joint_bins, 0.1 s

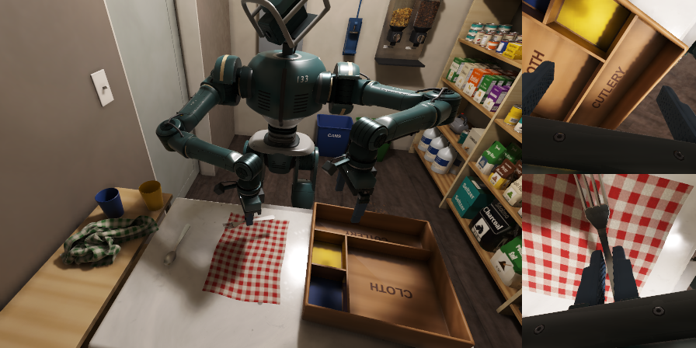R joints 72 22 -81 91 -107 92 -48, 461 -61 914, -1 -1 -100, -90 -43 1, 10. L joints 102 46 -97 98 -81 90 -24, 475 214 1050, -1 0 -100, -97 -25 1, 110. Torso joints 435. Base. Camera 1021 48 1535, -79 -10 -61, -15 99 2

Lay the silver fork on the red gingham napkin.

126 123 128 123 126 128 147 1 128 128 128 128 128 128 128 255 128 128 128 128
